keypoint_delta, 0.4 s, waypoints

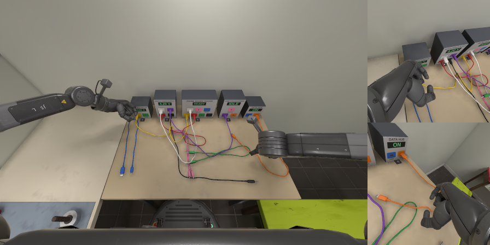R 329 534 256, -9 99 10, 93 5 36, 20, tips 17 23 107, 17 71 107, 6 44 74, -10 40 66, -22 39 60. L -225 473 395, 61 74 -29, -4 -34 -94, 9, tips 18 -30 107, 18 -64 108, 7 -44 75, -10 -40 66, -21 -39 59. Base. Head 0 50. Camera 1385, 0 79 62, 100 0 0

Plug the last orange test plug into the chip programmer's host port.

R485487520492499502497499512t500500500i499500500m500499500r500500500l500500500 L500500500500499496500502505t500500500i500500501m500500500r500500500l501499499 B500500500
